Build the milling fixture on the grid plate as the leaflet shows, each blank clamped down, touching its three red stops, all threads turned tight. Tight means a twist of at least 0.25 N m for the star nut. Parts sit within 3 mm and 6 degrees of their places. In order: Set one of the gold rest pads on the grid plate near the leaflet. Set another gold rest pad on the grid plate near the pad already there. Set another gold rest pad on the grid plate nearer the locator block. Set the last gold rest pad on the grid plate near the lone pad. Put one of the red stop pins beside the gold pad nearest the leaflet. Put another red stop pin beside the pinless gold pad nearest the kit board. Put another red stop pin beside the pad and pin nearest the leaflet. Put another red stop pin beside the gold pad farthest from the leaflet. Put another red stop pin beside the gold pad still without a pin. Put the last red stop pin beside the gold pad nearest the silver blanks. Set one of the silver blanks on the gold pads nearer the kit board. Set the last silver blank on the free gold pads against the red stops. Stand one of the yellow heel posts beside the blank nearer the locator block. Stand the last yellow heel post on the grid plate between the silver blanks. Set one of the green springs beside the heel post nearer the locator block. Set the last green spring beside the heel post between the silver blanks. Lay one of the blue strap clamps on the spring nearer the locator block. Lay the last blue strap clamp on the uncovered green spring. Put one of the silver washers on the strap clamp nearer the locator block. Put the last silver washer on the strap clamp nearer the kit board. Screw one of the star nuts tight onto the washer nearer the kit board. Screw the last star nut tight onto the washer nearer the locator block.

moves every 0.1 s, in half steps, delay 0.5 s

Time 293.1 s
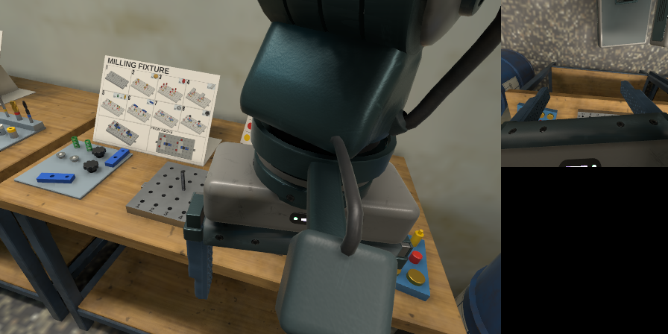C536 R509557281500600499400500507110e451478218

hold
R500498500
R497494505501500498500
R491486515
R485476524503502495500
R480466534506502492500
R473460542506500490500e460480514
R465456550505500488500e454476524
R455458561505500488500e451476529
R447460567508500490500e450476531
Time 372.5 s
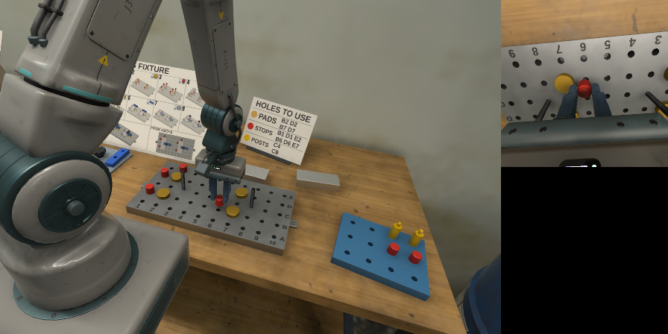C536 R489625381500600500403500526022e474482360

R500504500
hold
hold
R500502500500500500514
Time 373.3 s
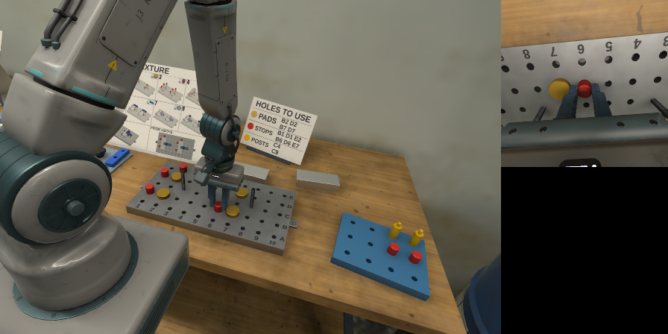C536 R489630381500600500403500526022e477486364

hold
R508478498
R519456495
R550448487500498500500
R580454480
R601462475498498500500
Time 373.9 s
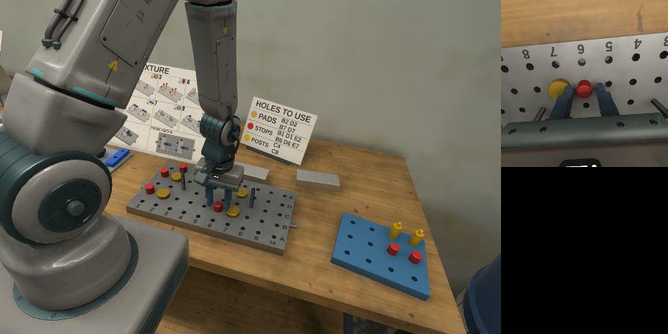C536 R489630381500600500403500526036e477486364

R604468472500496500500
R605472474
R607476473500498500500
R609482473500498500500
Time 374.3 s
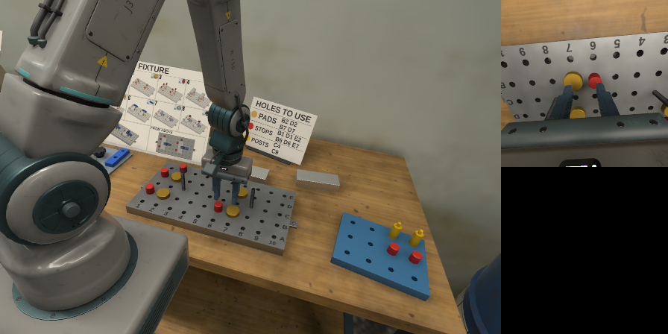C536 R495622380500600500403500525036e476481358

R608484471500496500500
R608484471e539520484
R609486473500498498500e540524488
R607490475500498498500
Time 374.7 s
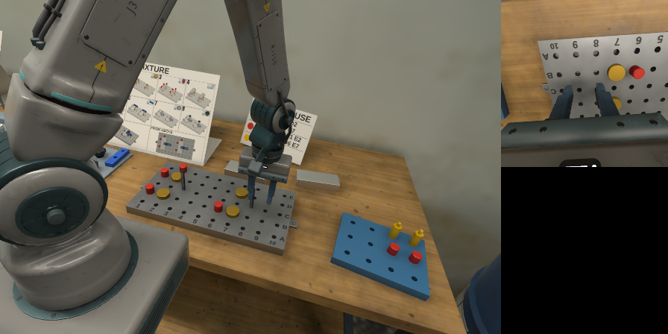C536 R517616375500600500403500523036e484480347

R609490473500498498500
R608492471500498500500
R609494473500496500500
R609498473
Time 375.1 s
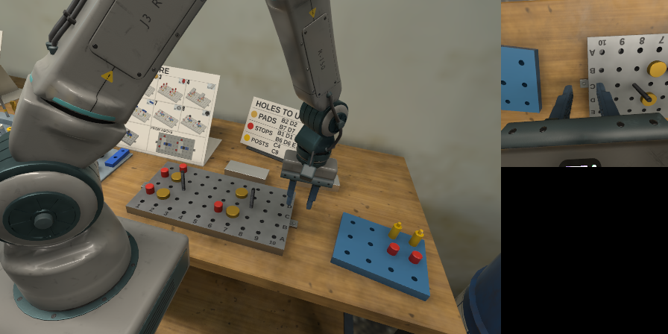C536 R540612369499600500402499521036e493483342

R608500471500498498500
R608502471500498498500
R609504473
R607510473500496500500
